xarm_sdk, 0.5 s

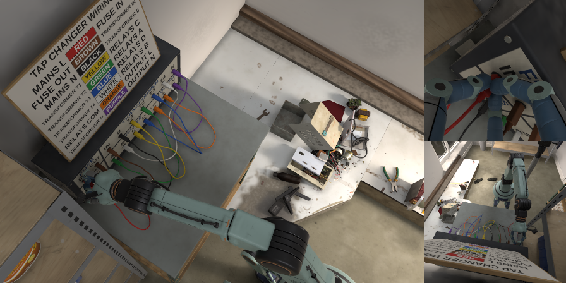R 707 117 147, 76 9 -64, 31 -92 24, 4, tips 0 -14 144, 3 0 140, -12 7 145. Base. Camera 298 244 1246, 16 -36 -92, -84 -54 7
arm.set_servo_cartesian([707.5, 116.5, 146.7, 159.7, -46.6, 34.0])
arm.set_gripper_position(23)
arm.move_thumb(0.0, -13.6, 144.3)
arm.move_index(2.7, 0.1, 140.3)
arm.move_middle(-11.7, 6.5, 145.3)
base.move(0.0, 0.0, 0.0)

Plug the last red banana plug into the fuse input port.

arm.set_servo_cartesian([693.6, 116.1, 152.5, 159.6, -46.6, 34.1])
arm.set_gripper_position(136)
arm.move_thumb(0.0, -24.3, 144.9)
arm.move_index(15.2, 7.8, 143.2)
arm.move_middle(-21.4, 11.2, 145.4)
